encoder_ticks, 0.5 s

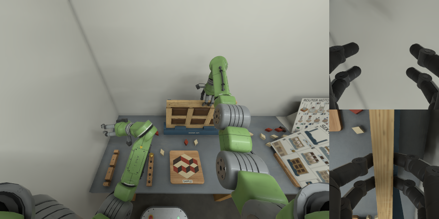R joints 8 56 37 15 56 -141 48, 679 -272 329, -3 2 -100, 100 -1 -3, 15, tips 18 -16 146, 18 16 146, -18 16 146, -18 -16 146. L joints -21 -20 50 95 -25 -125 -20, 488 285 330, 39 83 -40, -70 55 45, 66, tips 19 41 146, 18 -41 147, -18 -41 146, -18 41 146. Torso joints 844. Base. Head 0 45. Camera 117 -1 833, 71 0 -71, 0 -100 0
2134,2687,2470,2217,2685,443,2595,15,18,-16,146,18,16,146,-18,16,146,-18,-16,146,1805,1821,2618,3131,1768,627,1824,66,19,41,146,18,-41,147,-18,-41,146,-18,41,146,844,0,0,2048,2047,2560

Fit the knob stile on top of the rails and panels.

2134,2680,2464,2225,2679,453,2588,0,18,9,133,18,-20,125,-18,-20,125,-18,21,124,1805,1821,2618,3132,1768,627,1825,66,19,41,146,18,-41,147,-18,-41,146,-18,41,146,844,0,0,2048,2048,2560
